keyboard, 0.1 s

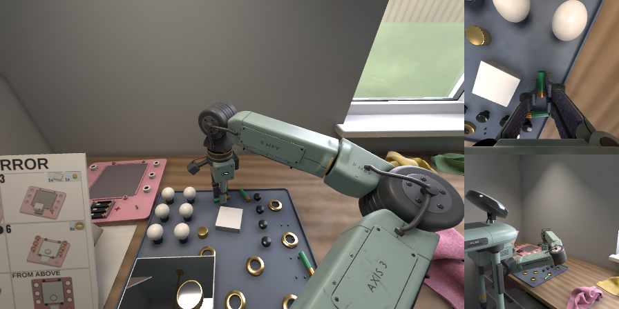R -31 417 390, 0 100 0, -33 0 94, 13. Base. Camera 443, 0 56 83, 100 0 0

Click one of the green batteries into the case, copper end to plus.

> a2 r14 x10
